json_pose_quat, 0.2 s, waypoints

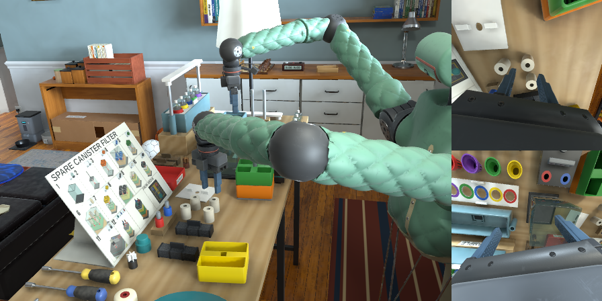R 640 -476 247, 0 0 -100, 0 100 0, 110. L 751 -120 91, 0 0 -100, -72 69 0, 44. Base. Camera 755 1066 717, -4 -92 -39, -100 7 -5
{"right": {"position": [0.640, -0.476, 0.247], "rotation": [0.001, 0.000, -1.000, -0.001], "gripper": 0.110}, "left": {"position": [0.751, -0.120, 0.091], "rotation": [0.000, -0.392, 0.920, -0.002], "gripper": 0.044}, "base": [0.000, 0.000, 0.000]}

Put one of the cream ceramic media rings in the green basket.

{"right": {"rotation": [0.000, 0.000, -1.000, -0.001]}, "left": {"position": [0.750, -0.121, 0.083]}}
